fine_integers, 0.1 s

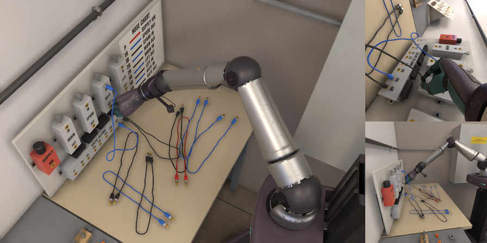R 711 -258 192, 72 -25 -64, 33 95 0, 2, tips 15 35 124, 16 59 126, 7 45 64, -10 43 57, -22 41 52. Base. Camera 245 507 1280, 16 -57 -80, -96 -27 0
71126,-25834,19208,3752,22444,-1783,236,1498,3479,12408,1587,5930,12576,654,4501,6419,-998,4278,5727,-2209,4099,5183,0,0,0

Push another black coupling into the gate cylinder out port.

71146,-25821,19198,3753,22449,-1792,0,1530,4101,12231,1684,5237,12382,650,4505,6438,-1003,4285,5731,-2132,4112,5155,4,-3,0
